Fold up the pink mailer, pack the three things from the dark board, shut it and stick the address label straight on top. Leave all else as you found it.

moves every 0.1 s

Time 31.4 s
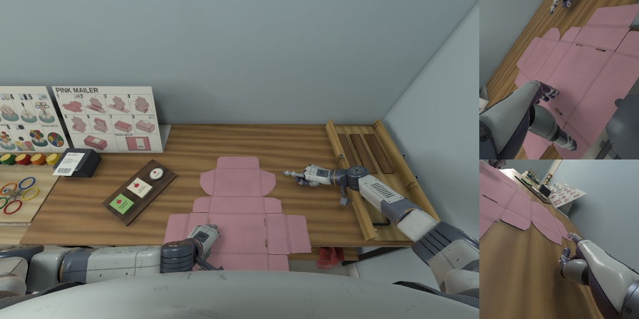C554 R564688351466593515415463538000t526583587i527643597m506540564r490538558l479538554e607610269 L476674284494599488462487409096t515509624i521397625m504397625r488396622l471399604e384610262 E500554

L535507506513492493500
L521505504508494496500
L507504502
L501511500
L499519500501501500500
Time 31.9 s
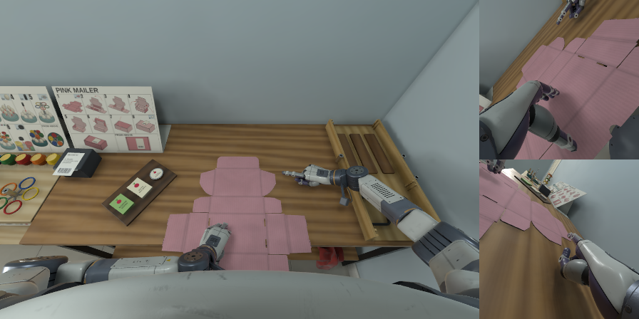C554 R565688351466593515415463538000t526583587i527643597m506540564r490538558l479538554e608610269 L484679286499600498468498405096t515510624i521398625m504396625r488395622l472397603e393619258 E500554

L499519499505500500500
L500515497509500500500
L501510495513500500500e502505489
L500507496515500500500
L500505496516500500500
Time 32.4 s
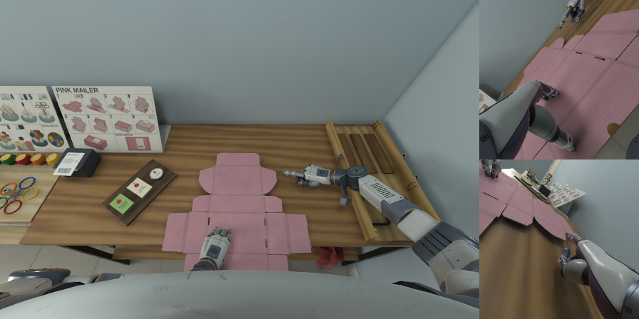C554 R564688351466593515415463538000t526583587i527643597m506540564r490538558l479538554e607610269 L483685285499598519467517407096t515510624i521398625m504396625r488395622l472397603e394621253 E500554

L500504496516500499500
L499504496516500499500
R497500500 L499504497515500500500t501500500
R483502502501498503500e493503506 L500503498510500500500
R467504504502496505500
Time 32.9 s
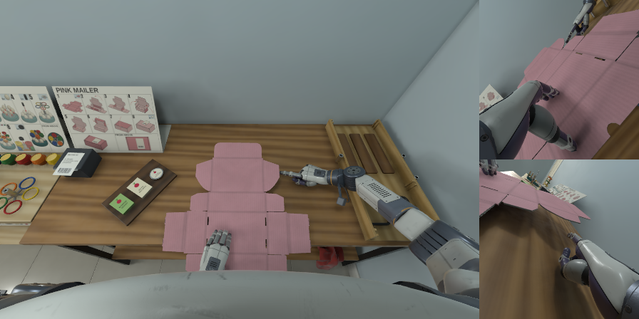C554 R559688352463592516416460536000t526583587i527643597m506540564r490538558l479538554e606611270 L483686285500591541467539414096t515510623i521398625m504396625r488395622l472397603e396623247 E500554

R459505505503495506500
R458505505503495507500
R459505505502495507500 Lt501500500
R462505504502496506500 L500500501499500500500
R476503503 L500499502493500500500
